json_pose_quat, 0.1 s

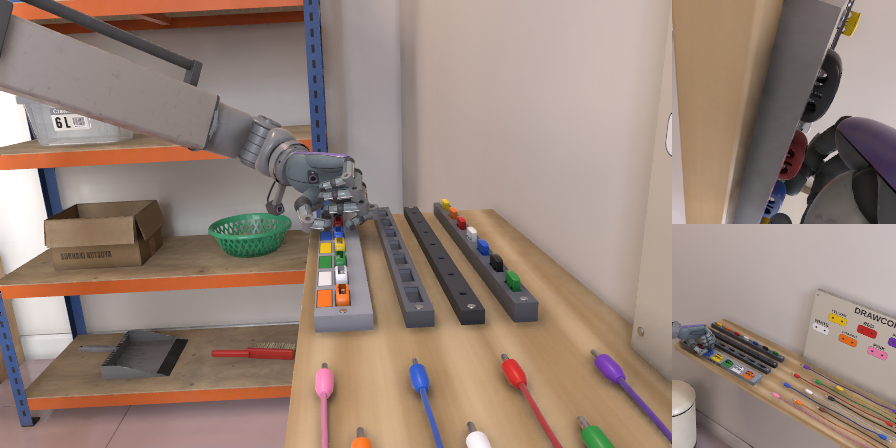R 600 365 26, 21 -90 -38, 97 23 0, 3, tips 17 32 104, 18 64 105, 6 36 87, -8 31 78, -18 32 70. Base. Camera 740 -242 212, -22 94 -28, 98 21 -5
{"arm": {"position": [0.600, 0.365, 0.026], "rotation": [0.436, 0.517, 0.651, -0.346], "gripper": 0.003, "thumb": [0.017, 0.032, 0.104], "index": [0.018, 0.064, 0.105], "middle": [0.006, 0.036, 0.087], "ring": [-0.008, 0.031, 0.078], "little": [-0.018, 0.032, 0.070]}, "base": [0.000, 0.000, 0.000]}

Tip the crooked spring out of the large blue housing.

{"arm": {"position": [0.600, 0.365, 0.023], "thumb": [0.017, 0.031, 0.104], "middle": [0.006, 0.037, 0.087], "little": [-0.018, 0.033, 0.070]}}
